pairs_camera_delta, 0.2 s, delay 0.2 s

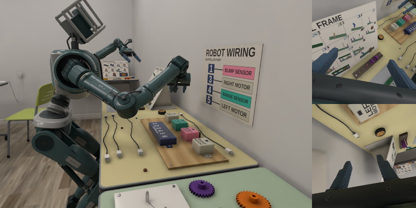R 114 -74 1054, 4 48 88, -100 -3 6, 56. L -164 -328 1502, 64 71 -29, -57 19 -80, 110. Base. Camera 359, 1 -97 -24

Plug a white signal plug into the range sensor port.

R: position x=+29 y=+51 z=+79 rotation rx=-6.7 ry=-14.4 rz=-4.3 | L: position x=+0 y=+0 z=+0 rotation rx=-0.1 ry=+0.0 rz=+0.0 | base forward=+0 left=+0 turn_left=+0.0
